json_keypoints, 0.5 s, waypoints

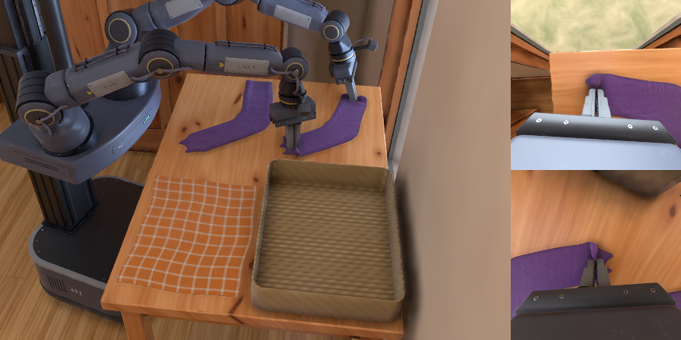R 650 29 815, 10 -10 -99, -73 -69 0, 5. L 738 309 816, 34 3 -94, 14 -99 2, 3. Base. Camera 980 -1068 1742, -27 69 -67, 93 38 1
{"right": {"points": [637.5, 41.6, 934.1, 658.8, 38.1, 815.4, 640.5, 20.8, 815.3]}, "left": {"points": [696.8, 306.0, 929.0, 739.7, 297.7, 816.6, 736.5, 320.8, 816.1]}, "base": [0.0, 0.0, 0.000]}

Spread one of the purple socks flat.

{"right": {"points": [641.6, 46.7, 931.9, 663.7, 42.3, 813.4, 645.1, 24.8, 813.3]}, "left": {"points": [698.8, 297.8, 927.3, 740.8, 289.6, 814.6, 737.7, 312.5, 814.2]}, "base": [0.0, -0.4, 0.000]}
